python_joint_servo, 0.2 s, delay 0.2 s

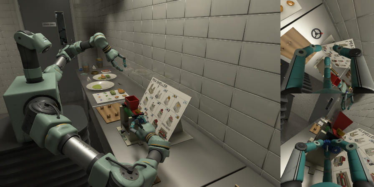R joints 62 59 -83 102 -22 53 146, 450 -109 139, 1 100 -3, 100 -1 6, 22, tips 0 -20 145, 17 10 145, -16 9 146. L joints 131 63 -104 109 -113 92 16, 527 332 328, 56 -11 -82, 83 -2 56, 36, tips 0 26 147, 22 -13 147, -22 -13 146. Torso joints 392. Base. Camera 138 -849 618, 38 85 -37, 91 -41 -2
right.servo_j([1.088, 1.028, -1.444, 1.785, -0.376, 0.932, 2.541])
right.gripper.move(0.022)
right.move_thumb(0.000, -0.020, 0.145)
right.move_index(0.017, 0.010, 0.145)
right.move_middle(-0.016, 0.009, 0.146)
left.servo_j([2.285, 1.102, -1.811, 1.894, -1.966, 1.608, 0.275])
left.gripper.move(0.036)
left.move_thumb(0.000, 0.026, 0.147)
left.move_index(0.022, -0.013, 0.147)
left.move_middle(-0.022, -0.013, 0.146)
torso.move(0.392)
base.move(0.000, 0.000, 0.000)

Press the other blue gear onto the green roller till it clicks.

right.servo_j([1.089, 1.022, -1.445, 1.791, -0.374, 0.919, 2.547])
right.gripper.move(0.029)
right.move_thumb(0.000, -0.024, 0.146)
right.move_index(0.020, 0.011, 0.146)
right.move_middle(-0.020, 0.011, 0.146)
left.servo_j([2.284, 1.103, -1.811, 1.894, -1.966, 1.608, 0.274])
left.move_thumb(0.000, 0.025, 0.147)
left.move_index(0.023, -0.013, 0.147)
base.move(0.000, 0.000, -0.001)
